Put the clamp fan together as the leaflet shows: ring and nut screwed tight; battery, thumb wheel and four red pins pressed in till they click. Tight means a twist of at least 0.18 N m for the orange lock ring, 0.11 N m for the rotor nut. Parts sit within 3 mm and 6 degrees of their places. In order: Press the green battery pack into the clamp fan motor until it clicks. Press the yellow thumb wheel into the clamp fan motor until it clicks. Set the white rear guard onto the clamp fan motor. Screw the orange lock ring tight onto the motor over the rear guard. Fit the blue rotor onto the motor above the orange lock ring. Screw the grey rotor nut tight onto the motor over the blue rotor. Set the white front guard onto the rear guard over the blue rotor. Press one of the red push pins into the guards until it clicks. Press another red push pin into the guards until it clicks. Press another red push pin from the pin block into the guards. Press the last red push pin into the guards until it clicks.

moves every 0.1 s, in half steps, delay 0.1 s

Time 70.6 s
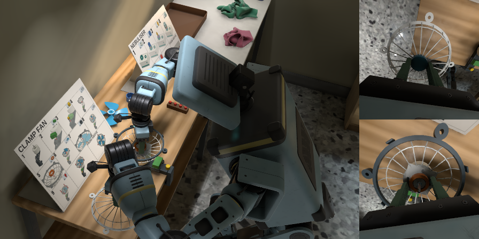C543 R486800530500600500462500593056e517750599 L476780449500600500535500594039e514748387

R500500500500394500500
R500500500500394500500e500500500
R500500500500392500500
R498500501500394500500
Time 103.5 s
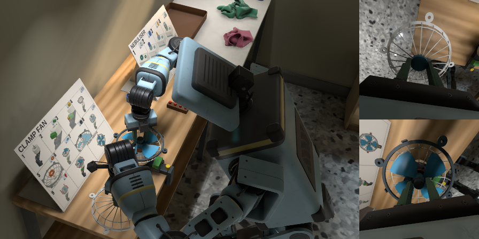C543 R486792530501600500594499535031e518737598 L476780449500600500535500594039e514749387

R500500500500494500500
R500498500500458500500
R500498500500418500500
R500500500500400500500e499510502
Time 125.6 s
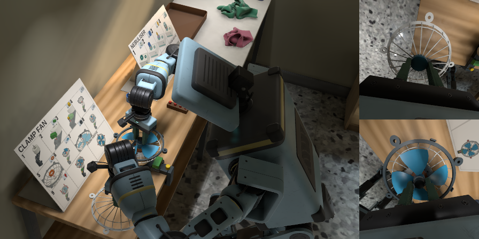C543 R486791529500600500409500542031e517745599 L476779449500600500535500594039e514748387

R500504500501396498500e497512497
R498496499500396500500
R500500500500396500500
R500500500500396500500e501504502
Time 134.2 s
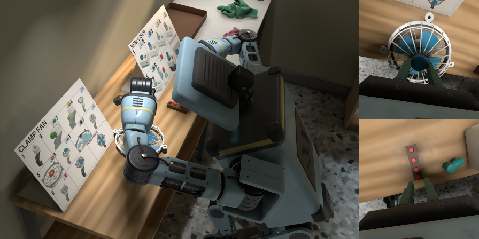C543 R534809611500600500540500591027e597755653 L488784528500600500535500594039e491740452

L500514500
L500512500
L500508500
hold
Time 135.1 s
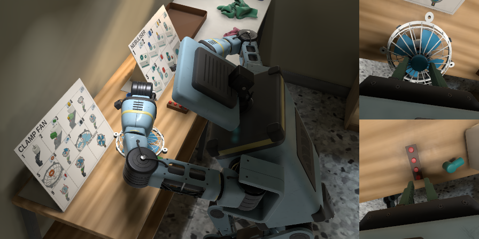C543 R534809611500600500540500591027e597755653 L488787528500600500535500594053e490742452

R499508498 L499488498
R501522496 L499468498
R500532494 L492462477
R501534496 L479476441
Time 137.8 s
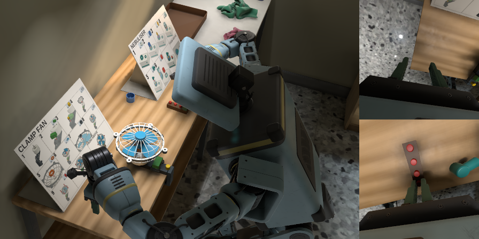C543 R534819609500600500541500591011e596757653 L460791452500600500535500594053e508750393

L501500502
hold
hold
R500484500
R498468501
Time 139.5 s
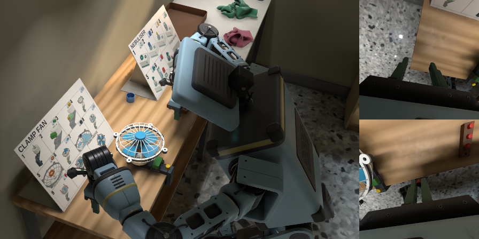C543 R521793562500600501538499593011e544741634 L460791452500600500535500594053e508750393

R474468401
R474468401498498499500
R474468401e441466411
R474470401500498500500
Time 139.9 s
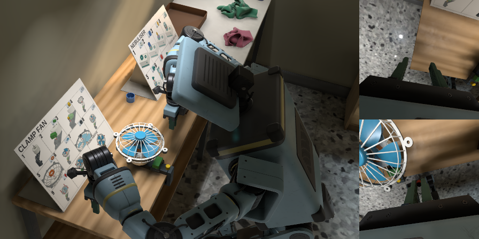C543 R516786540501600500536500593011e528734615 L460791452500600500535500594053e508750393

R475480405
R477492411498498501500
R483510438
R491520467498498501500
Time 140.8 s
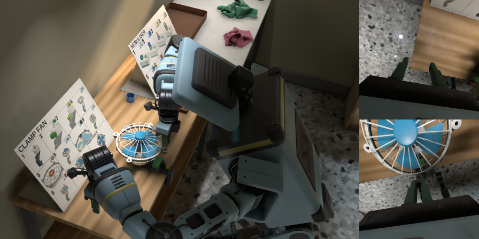C543 R510786520500600500535500594011e519733596 L460791452500600500535500594053e508750393

R502520499
R502520499
R500516500
R499514498
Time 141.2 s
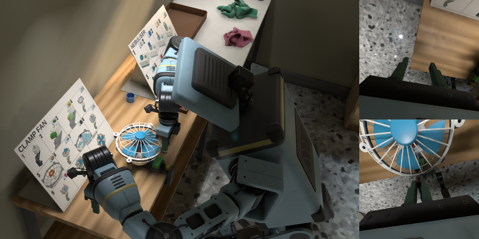C543 R510789520500600500535500594011e518735596 L460791452500600500535500594053e508750393

R502514499
R502514499
R500518500
R500524500
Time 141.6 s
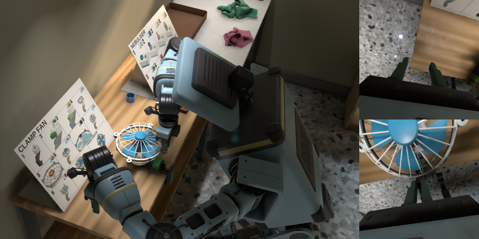C543 R510791520500600500535500594011e518736596 L460791452500600500535500594053e508750393

R500528500
R500528500
hold
R502516499
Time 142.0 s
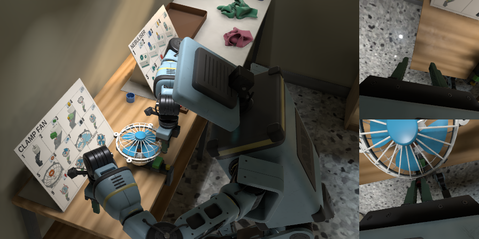C543 R510792520500600500535500594012e518737596 L460791452500600500535500594053e508750393

R502510499
R502506499
R502502499
hold
hold
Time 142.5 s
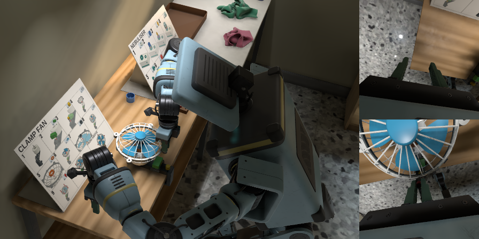C543 R510792520500600500535500594011e518737596 L460791452500600500535500594053e508750393

hold
R501500502
hold
R499500502
R499500502
R499502502
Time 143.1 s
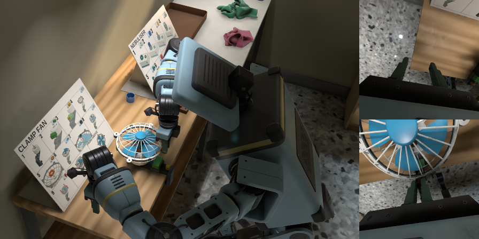C543 R510792520500600500535500594011e518737596 L460791452500600500535500594053e508750393

R500504500e501492498
R502506499e501492498
R502508499e499500498
Re498508501
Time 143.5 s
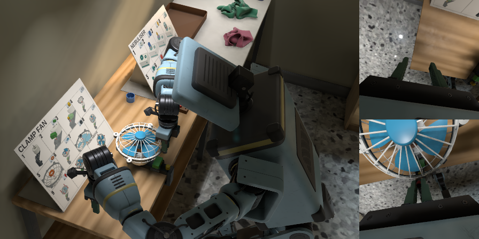C543 R510792521500600500535500594011e518736596 L460791452500600500535500594053e508750393

R502506499
hold
hold
R502504499
R500502500500500500510
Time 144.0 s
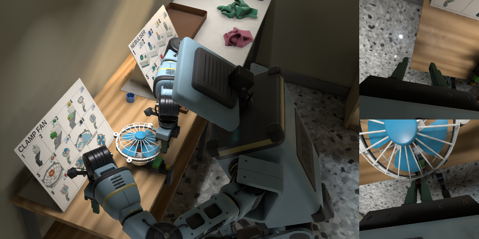C543 R510793521500600500535500594011e518737596 L460791452500600500535500594053e508750393

R500502500500500500509
hold
hold
hold
R500496500
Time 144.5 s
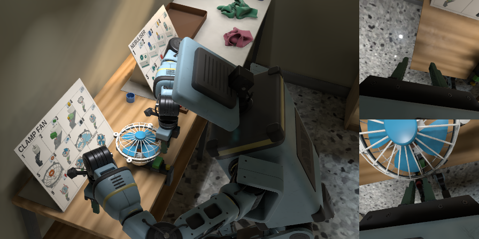C543 R510793521500600500535500594020e518737596 L460791452500600500535500594053e508750393

R500492500500500500480
R500492500
hold
hold
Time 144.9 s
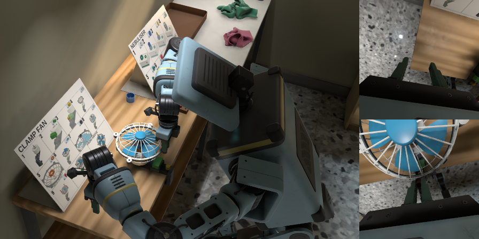C543 R510792521500600500535500594011e518736596 L460791452500600500535500594053e508750393

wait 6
R500498500500500500510
R500498500500500500509
hold
hold
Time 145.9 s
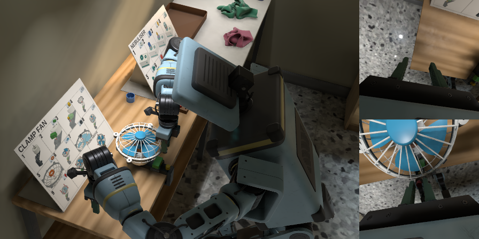C543 R510792521500600500535500594021e518736596 L460791452500600500535500594053e508750393

R500498500
R500496500
R500496500
hold
R500498500
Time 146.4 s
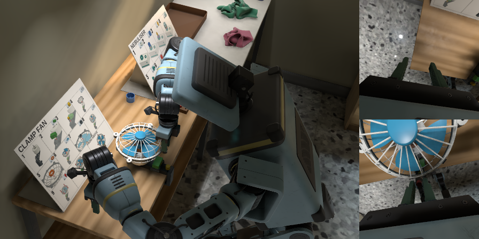C543 R510791521500600500535500594020e518736596 L460791452500600500535500594053e508750393

hold
R500500500500500500480
hold
hold
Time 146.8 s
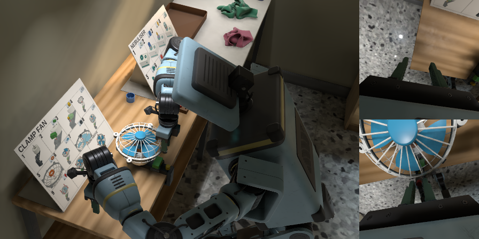C543 R510791521500600500535500594012e518736596 L460791452500600500535500594053e508750393

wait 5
R501502502
hold
hold
R500510500
R500516500
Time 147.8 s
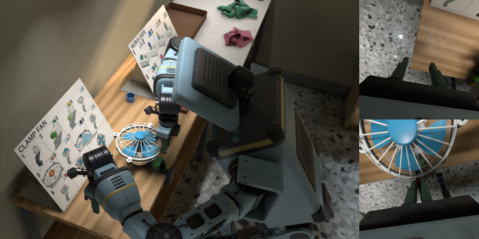C543 R510791521500600500535500594011e518736597 L460791452500600500535500594053e508750393

R501520502
R501522502
R501520502
hold
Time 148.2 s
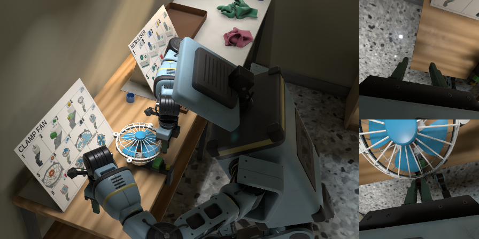C543 R510793521499600500535500594011e518737597 L460791452500600500535500594053e508750393

R502510499
R502506499
R502500499
R502498499
R502496499
hold
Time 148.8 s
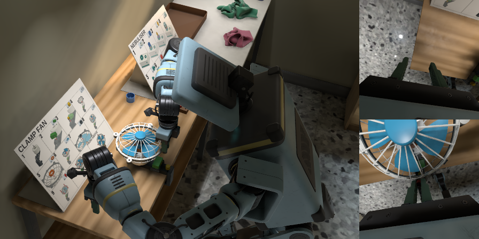C543 R510793521500600500535500594011e518737596 L460791452500600500535500594053e508750393

hold
R502498499
R502500499500500500513
hold
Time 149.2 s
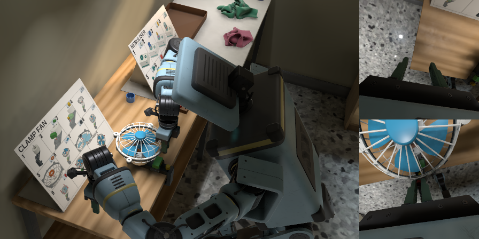C543 R510793521500600500535500594015e518737596 L460791452500600500535500594053e508750393

R500502500
hold
R500498500
R500480500
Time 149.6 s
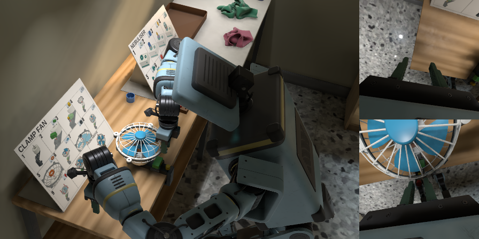C543 R510793521500600500535500594024e518737596 L460791452500600500535500594053e508750393

R500462506500500500503
R504456530
R509462556e528480554
R515480581500502500500e538492576
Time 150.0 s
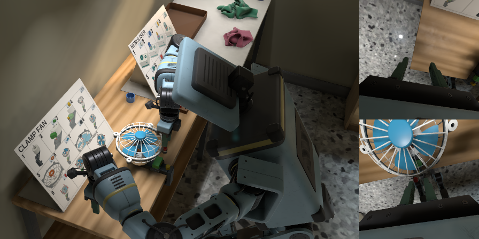C543 R511785527500600500535500594024e521733603 L460791452500600500535500594053e508750393

R518498595e547502586
R518512599502504499500
R518520599
R519526596
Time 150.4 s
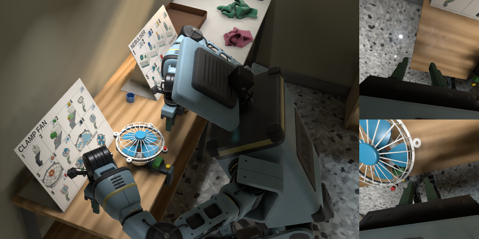C543 R515786547500600500537500593027e532736622 L460791452500600500535500594053e508750393

R519528596
R519530596502502499500
R518530595
R518530595501502498500e588524562
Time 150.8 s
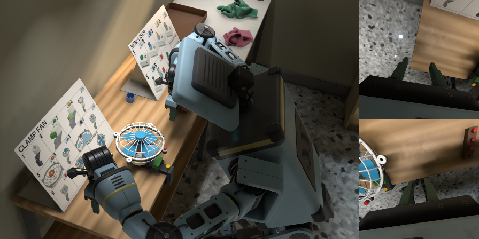C543 R519793568500600500538500593027e549743639 L460791452500600500535500594053e508750393

R519530596501504498500
R519528596
R519530596
R518530595502502499500
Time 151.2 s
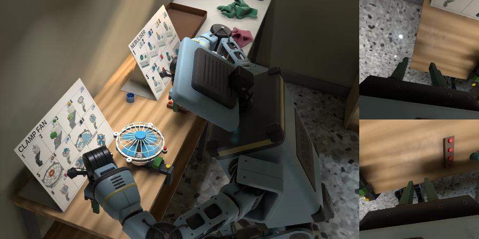C543 R524799589500600500539500592027e570750650 L460791452500600500535500594053e508750393

R518530595
R517530591
R517530581500502500500
R509528556
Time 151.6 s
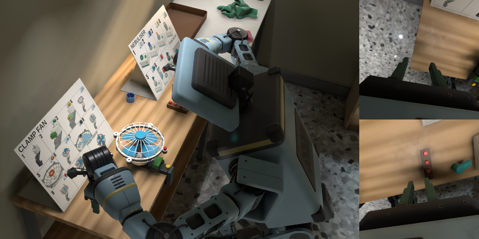C543 R527806608500600500540500592027e589754653 L460791452500600500535500594053e508750393

R504526530
R501516512
R501506504
hold
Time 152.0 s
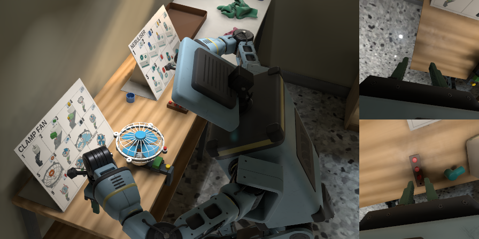C543 R528810612500600500541500591027e593755653 L460791452500600500535500594053e508750393

hold
hold
hold
R499498498
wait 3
R499514498500502500500
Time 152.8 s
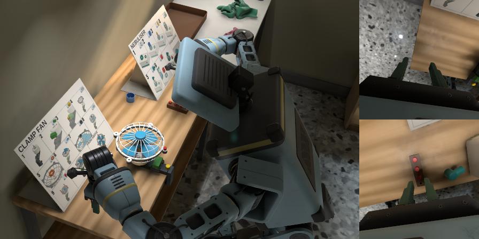C543 R528809612500600500541500591027e592755653 L460791452500600500535500594053e508750393

R499530498
R500536500
R500534500
R500528500
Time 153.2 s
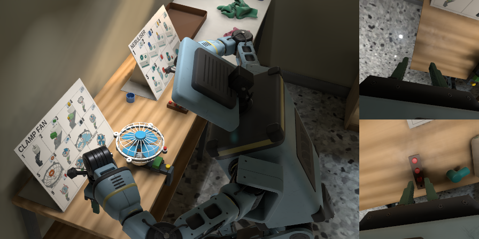C543 R528815612500600500542500591027e592757653 L460791452500600500535500594053e508750393

R502524499
R502514499
hold
hold
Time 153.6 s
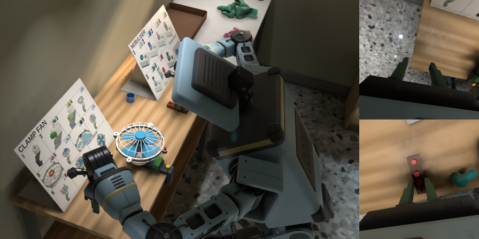C543 R528819612500600500542500591027e592757653 L460791452500600500535500594053e508750393

R500500500500500500473
hold
hold
hold
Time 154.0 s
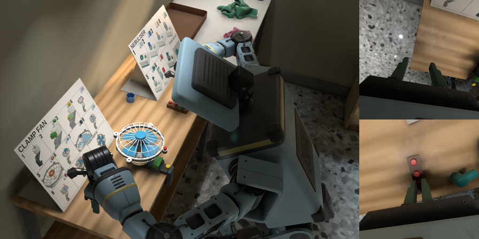C543 R528819612500600500542500591011e592757653 L460791452500600500535500594053e508750393

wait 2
R498484501
R498468499
R494456493e492484502
R487452485
